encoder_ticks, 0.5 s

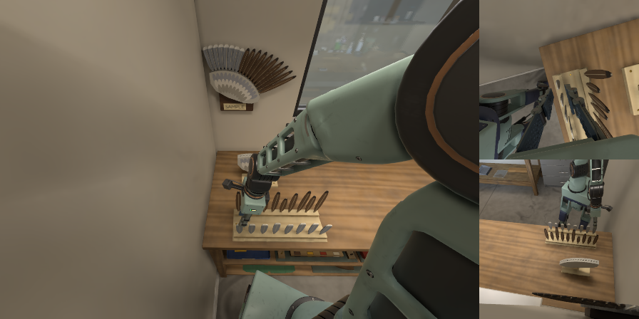R joints -46 11 -3 137 20 31 -87, 242 265 170, -7 16 -98, 92 40 0, 30. Torso joints 424. Base. Head 24 45. Camera -6 168 737, 65 29 -71, 41 -91 0
1519,2168,2014,3602,2271,2398,1062,30,424,0,0,2048,2320,2559

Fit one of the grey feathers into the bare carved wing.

1562,2270,2060,3619,2345,2287,983,30,424,0,0,2048,2319,2559
